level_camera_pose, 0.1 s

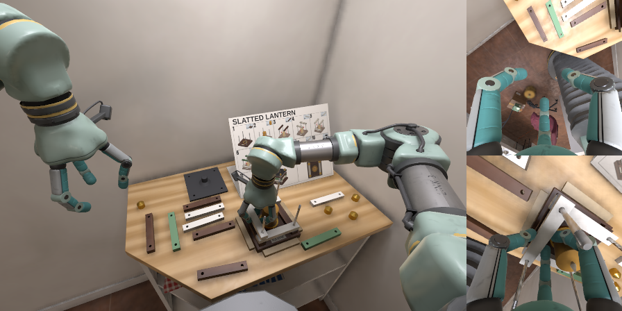R 71 531 380, -4 100 -1, 94 4 35, 24, tips 0 -23 147, 16 11 145, -15 11 145. L -256 287 270, 0 100 0, 93 0 36, 63, tips 0 40 147, 35 -20 147, -34 -20 147. Base. Camera 603, 0 61 79, 100 0 0
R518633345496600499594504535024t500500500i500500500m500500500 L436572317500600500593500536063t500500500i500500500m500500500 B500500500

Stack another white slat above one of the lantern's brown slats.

R518634345496600499594504535010t500507498i499496499m502495499 L436572317500600500593500536064t500501500
